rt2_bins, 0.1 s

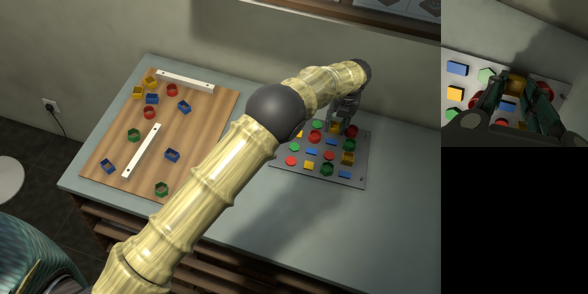R 888 -600 39, 1 0 -100, 2 -100 0, 34. Base. Camera -14 -488 1091, 54 17 -82, 31 -95 1

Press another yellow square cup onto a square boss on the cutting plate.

0 128 128 128 128 128 128 199 128 128 128
